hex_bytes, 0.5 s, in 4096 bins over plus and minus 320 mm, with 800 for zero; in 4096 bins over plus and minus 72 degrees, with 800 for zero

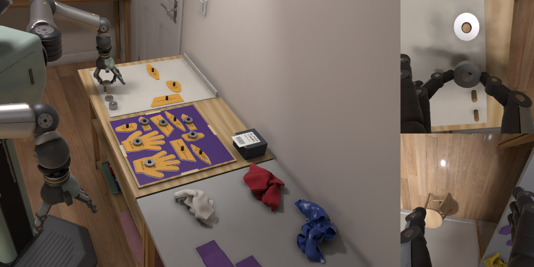R -283 858 657, 0 100 0, 75 0 66, 126, tips 0 -75 145, 23 74 147, 0 74 147, -23 74 147. L -389 1120 1743, 0 100 0, -97 0 -24, 36, tips 0 27 145, 23 -88 141, 0 -26 147, -23 -78 144. Base. Camera 1197, 6 63 77, 100 -10 0

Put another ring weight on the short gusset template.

7FF802801800800800000800800800800800800800800800800800800A8F62A7D8800800800D4E8008008008007E57EE800800800800800800800800800
